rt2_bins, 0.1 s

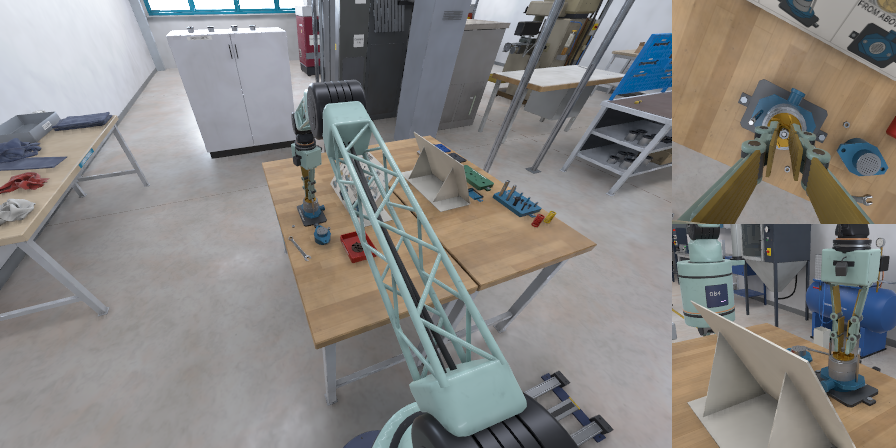R 1081 -48 135, -1 0 -100, -95 -32 1, 17. Camera 59 182 858, 70 -25 -66, -34 -94 0

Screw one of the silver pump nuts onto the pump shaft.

0 128 128 128 129 128 159 230
